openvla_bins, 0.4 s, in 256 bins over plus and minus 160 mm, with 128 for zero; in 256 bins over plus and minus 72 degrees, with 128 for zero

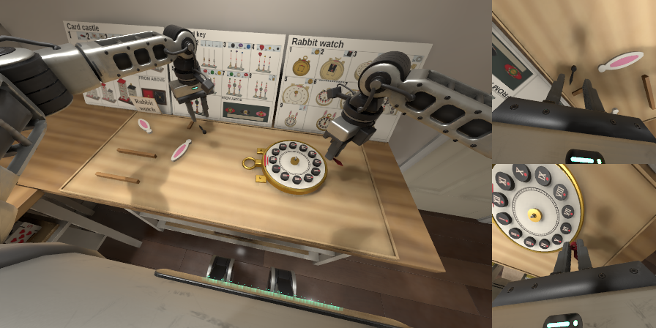R 240 -29 452, 0 60 80, 84 -43 32, 13. L -158 -167 562, 0 60 80, -84 44 -33, 35. Base. Head 10 53. Camera 440, 0 -60 -80

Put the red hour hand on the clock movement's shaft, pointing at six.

75 119 134 129 86 72 0 128 128 128 128 128 128 81 128 128 128 128 128
